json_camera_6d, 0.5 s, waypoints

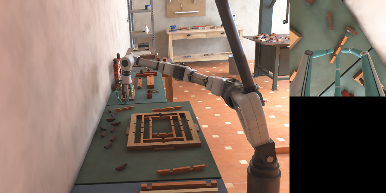R -142 39 2091, -9 91 40, -28 -41 87, 30, tips 0 -22 199, 18 10 200, -19 11 199. Base. Camera 710, -6 -95 -29
{"arm": {"position": [-0.142, 0.039, 2.091], "rotation": [-0.957, 0.032, -0.289, -0.276, -0.407, 0.870], "gripper": 0.030, "thumb": [0.000, -0.022, 0.199], "index": [0.018, 0.010, 0.200], "middle": [-0.019, 0.011, 0.199]}, "base": [0.000, 0.000, 0.000]}

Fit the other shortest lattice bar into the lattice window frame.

{"arm": {"position": [-0.149, 0.052, 2.111], "rotation": [-0.954, 0.038, -0.298, -0.285, -0.422, 0.861], "gripper": 0.030, "thumb": [0.000, -0.021, 0.199], "index": [0.018, 0.010, 0.200], "middle": [-0.019, 0.011, 0.199]}, "base": [0.000, 0.000, 0.001]}
